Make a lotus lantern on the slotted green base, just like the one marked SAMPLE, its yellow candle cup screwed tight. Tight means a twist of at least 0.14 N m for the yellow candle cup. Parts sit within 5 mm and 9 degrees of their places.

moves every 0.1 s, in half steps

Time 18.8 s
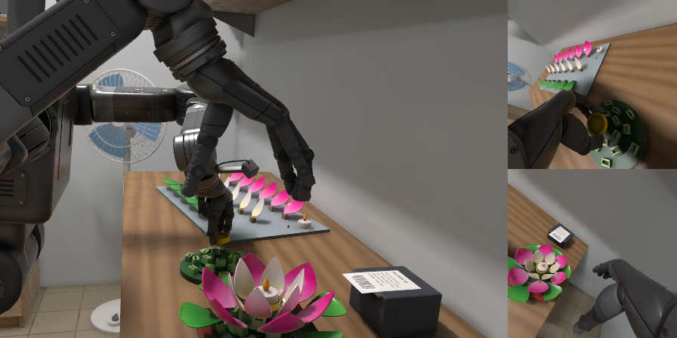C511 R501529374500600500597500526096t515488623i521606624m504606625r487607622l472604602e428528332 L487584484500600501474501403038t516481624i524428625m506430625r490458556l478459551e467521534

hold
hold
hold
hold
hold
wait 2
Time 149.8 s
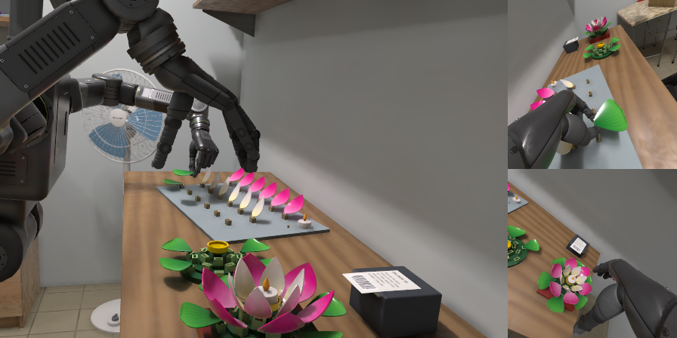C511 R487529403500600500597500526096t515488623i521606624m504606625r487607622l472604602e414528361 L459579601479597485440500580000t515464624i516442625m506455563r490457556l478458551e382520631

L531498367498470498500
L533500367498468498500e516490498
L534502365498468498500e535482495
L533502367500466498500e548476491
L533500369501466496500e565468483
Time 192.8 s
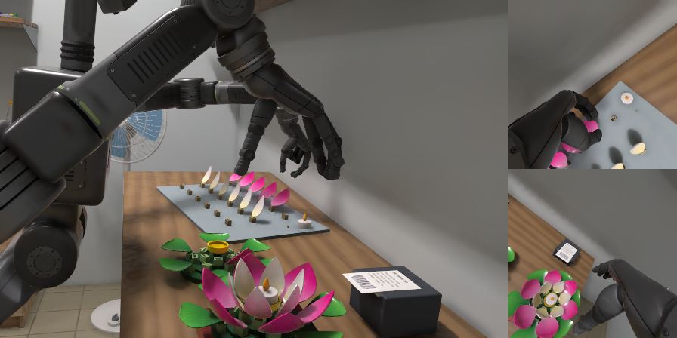C511 R514529403500600500597500526096t515488623i521606624m504606625r487607622l472604602e441529361 L531567583468594488410466471022t515472624i524435625m506434626r490460566l478461559e452518612

L516538613502472500500
L508548584502478500500e497516506
L500540538502488500500
L497526510
hold
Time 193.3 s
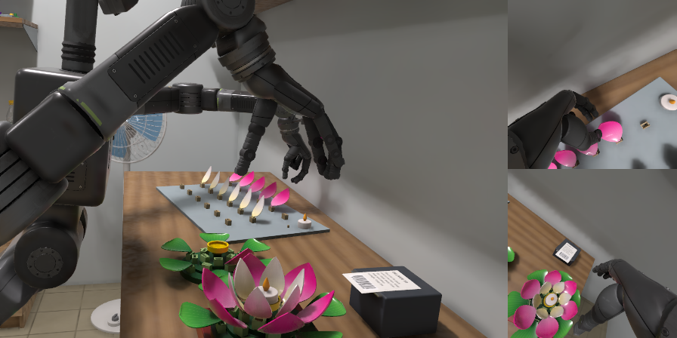C511 R514529403500600500597500526096t515488623i521606624m504606625r487607622l472604602e441529361 L534577600469594484417465457022t515472624i524435625m506434626r490460566l478461559e450522613

L496502499
hold
hold
L498510500
L496524497
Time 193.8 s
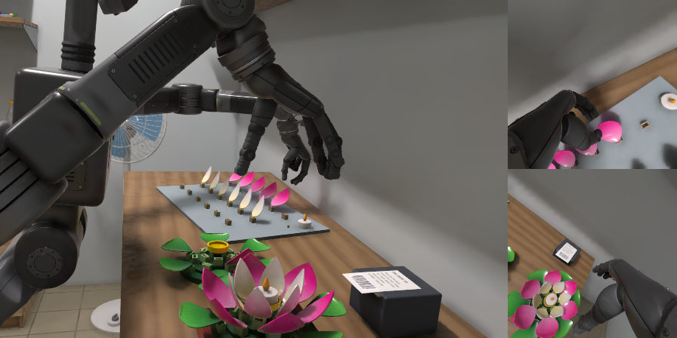C511 R514529403500600500597500526096t515488623i521606624m504606625r487607622l472604602e441529361 L533578599470594484416466457022t515472624i524435625m506434626r490460566l478461559e450523614

L494534497498500500500
L492536497
L492532499
L492526499
L496516499
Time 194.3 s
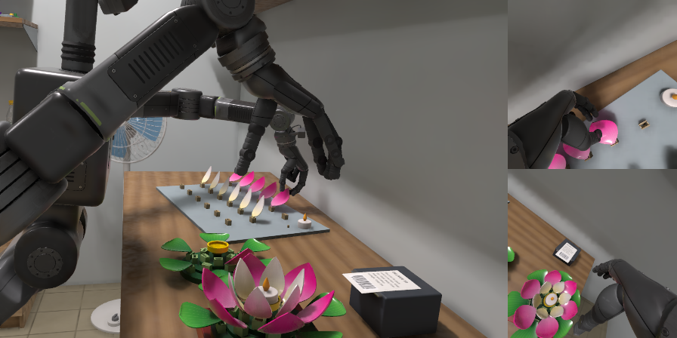C511 R514529403500600500597500526096t515488623i521606624m504606625r487607622l472604602e441529361 L532587599470594484416465457022t515472624i524435625m506434626r490460566l478461559e449527614

L498508500
L498502502
hold
hold
Lt500498500i500502500m500503500
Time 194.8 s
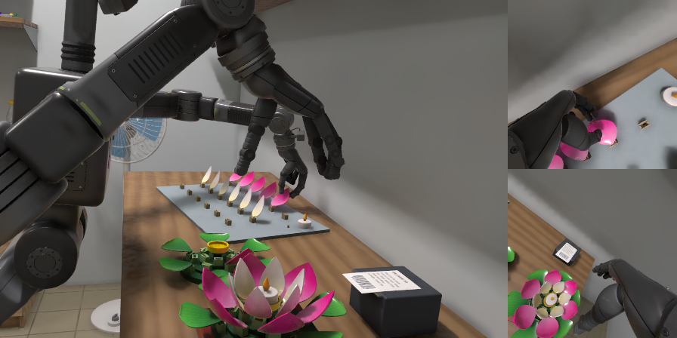C511 R514529403500600500597500526096t515488623i521606624m504606625r487607622l472604602e441529361 L532588599470594484416466457022t515472624i524435625m506435626r490460566l478461559e449527615

Lt500495500i500505500m500506500
hold
Lt500496500i500505500m500506500
Lt500496500i500505500m500506500
Lt500496500i500505500m500506500
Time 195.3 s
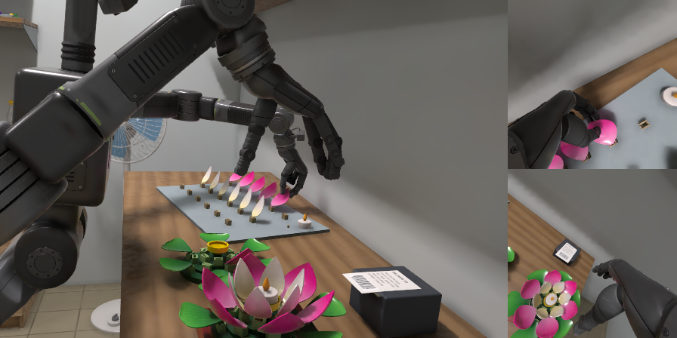C511 R514529403500600500597500526096t515488623i521606624m504606625r487607622l472604602e441529361 L532588599470594484416466457008t515466624i524442625m506444626r490460566l478461559e449527615

Lt500496500i500505500m500506499
Lt500496500i500505500m500505499
Lt500496500i500505500m500503500
Lt500499500i500503500m500501500
Lt500496499i499502499m500502499
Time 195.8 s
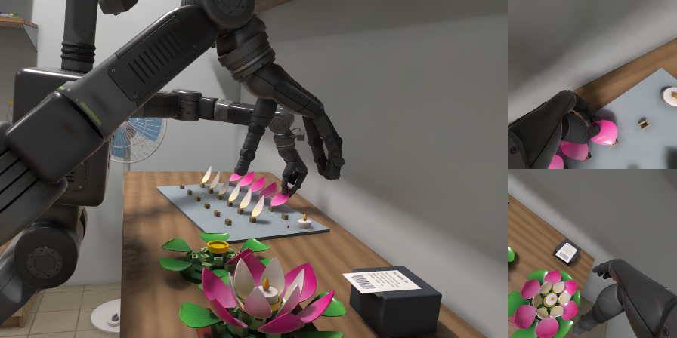C511 R514529403500600500597500526096t515488623i521606624m504606625r487607622l472604602e441529361 L532588599470594484416466457000t515463625i524448626m506448626r490460566l478461559e449527615

Lt501492497i499503498m500504497r500500497l501500497
L498498500
L498496500t501491497i499504499m499505498r500500497
L500492500i499504499r500500497l501499497
L500486502
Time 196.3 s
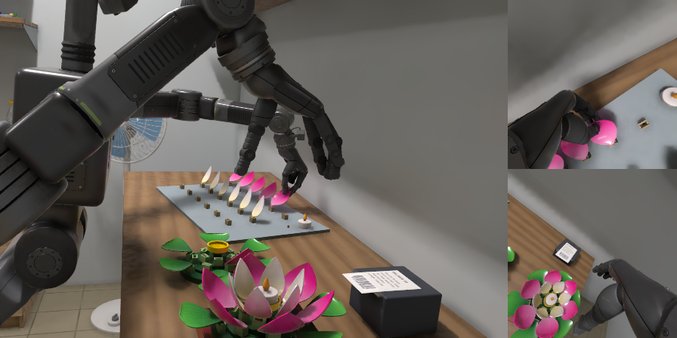C511 R514529403500600500597500526096t515488623i521606624m504606625r487607622l472604602e441529361 L532587598470594484416466457000t515461624i524448626m506449625r490460562l479460555e449527614

L498480502r500500497
L498476502r500499497l500500498
L498474502
L498482502r500499497l500500498
hold
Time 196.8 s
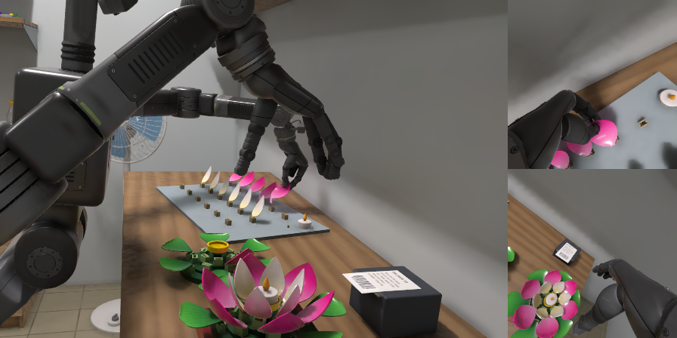C511 R514529403500600500597500526096t515488623i521606624m504606625r487607622l472604602e441529361 L532582598470594484416466457000t515461624i524448625m506449625r490459558l479460552e449525615

hold
L498484498500502500500r500499499l500499499
L495466489500508500500e500480500
L484448457500522500500e493472503
L469444421500536500500r499499499l500499499e491474505
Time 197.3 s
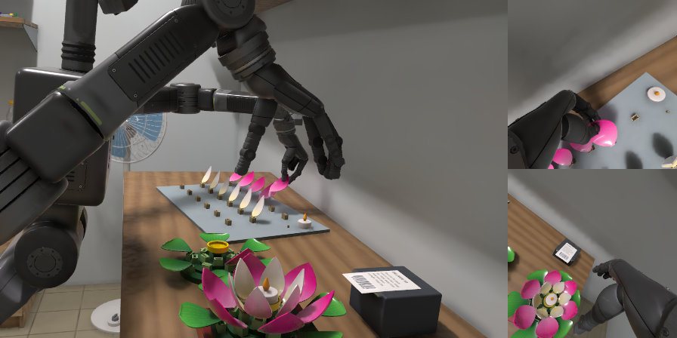C511 R514529403500600500597500526096t515488623i521606624m504606625r487607622l472604602e441529361 L530575593468594487412466466000t515461624i524448625m506449625r490458556l478459551e448522615

L458454389500548498500e491482505
L452472374500556498500e502490498
L450484370498560500500e511494492
L450492368498566500500e520498485
L449494367498570500500e530500476
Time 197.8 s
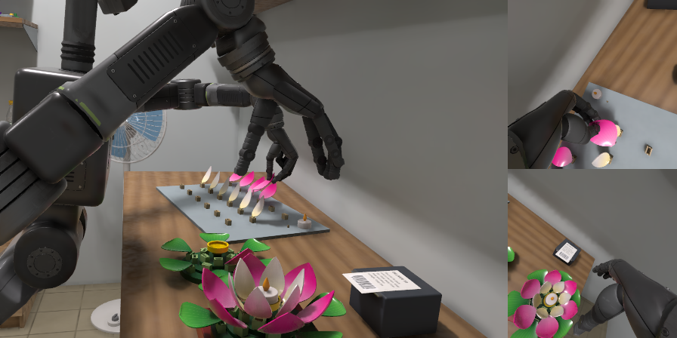C511 R514529403500600500597500526096t515488623i521606624m504606625r487607622l472604602e441529361 L517570560468594505407467516000t515461624i524448625m506449625r489458556l478458551e449519614

L447496365498572500500e534502473
L449496365496574501500e544502462
L449496367496576501500e552504451
L447494367496576499500e555502441
L446496369496576499500
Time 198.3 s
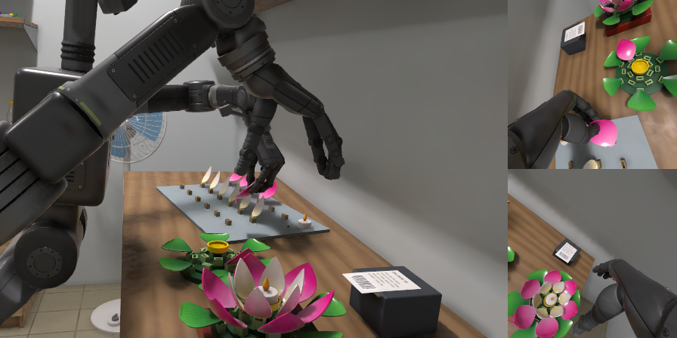C511 R514529403500600500597500526096t515488623i521606624m504606625r487607622l472604602e441529361 L504569526477595523437468571000t515461624i524448625m506449625r489458556l478458551e461519603

L446494369498576500500
L446494369498576502500
L446496369498572502500
L446496373496568501500t500492498r500499500e550504394
L446498371496566501500e543502385
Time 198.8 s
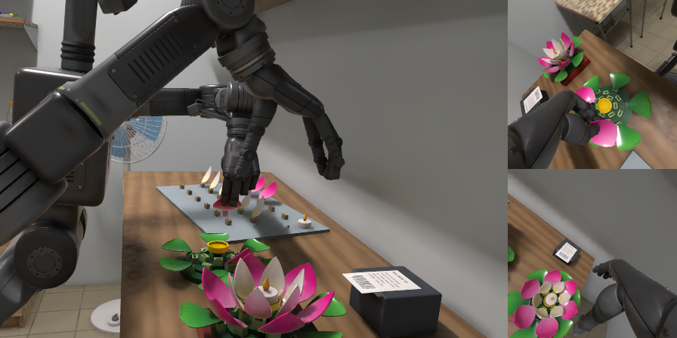C511 R514529403500600500597500525096t515488623i521606624m504606625r487607622l472604602e441529361 L490568492495595531495469595000t515462624i524448625m506449625r490457556l478458551e475521579

L448500373498564502500e534486378
L446512373498560502500e527488371
L450526382498552500500e516502375
L462546412498540500500
L476558446498528500500
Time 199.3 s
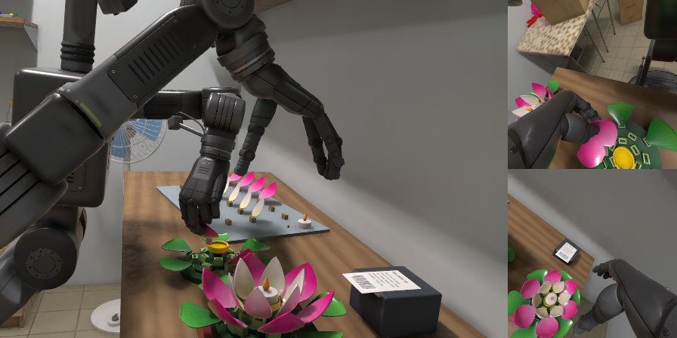C511 R514529402500600500597500525096t515488623i521606624m504606625r487607622l472604602e441529361 L479575463508595530538469587000t515461624i524448625m506449625r490457556l478458551e481521548

L489552480
L498530498498504500500e499532490
L500510502
hold
hold
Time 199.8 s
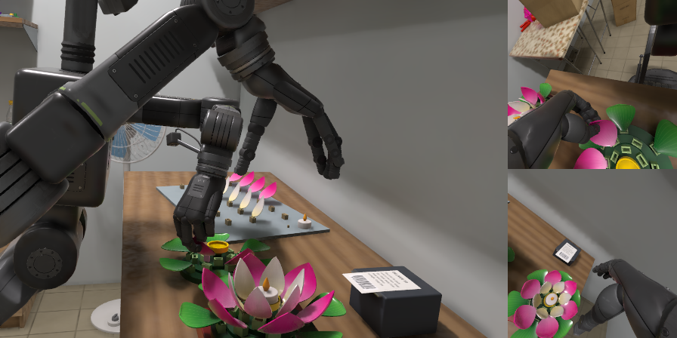C511 R514529403500600500597500526096t515488623i521606624m504606625r487607622l472604602e441529361 L478581462509595529542470586000t515461624i524448625m506449625r490457556l478458551e481527545

L500498502
hold
hold
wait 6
L498502502498498498500
L498506502
